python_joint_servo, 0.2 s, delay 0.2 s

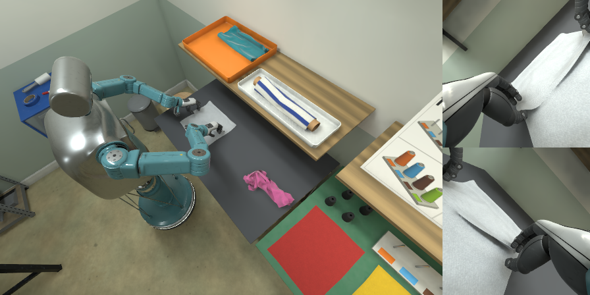R joints 80 34 -110 103 16 -61 97, 533 -127 31, 16 1 -99, 98 7 16, 24, tips 15 27 124, 21 66 125, 4 67 125. L joints 58 33 -81 101 10 -67 76, 538 110 29, 16 -1 -99, -98 7 -16, 23, tips 15 -28 124, 21 -66 125, 4 -66 125. Torso joints 301. Base. Camera 250 -797 1073, 20 47 -86, 80 -59 -13
right.servo_j([1.402, 0.593, -1.922, 1.800, 0.275, -1.067, 1.691])
right.gripper.move(0.024)
right.move_thumb(0.015, 0.027, 0.124)
right.move_index(0.021, 0.066, 0.125)
right.move_middle(0.004, 0.067, 0.125)
left.servo_j([1.009, 0.569, -1.406, 1.759, 0.183, -1.163, 1.319])
left.gripper.move(0.023)
left.move_thumb(0.015, -0.028, 0.124)
left.move_index(0.021, -0.066, 0.125)
left.move_middle(0.004, -0.066, 0.125)
torso.move(0.301)
base.move(0.000, 0.000, 0.000)

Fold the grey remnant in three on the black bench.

right.servo_j([1.445, 0.619, -1.927, 1.914, 0.316, -1.164, 1.715])
right.gripper.move(0.025)
right.move_index(0.021, 0.066, 0.126)
left.servo_j([1.014, 0.586, -1.392, 1.875, 0.201, -1.283, 1.335])
left.gripper.move(0.024)
left.move_thumb(0.015, -0.027, 0.124)
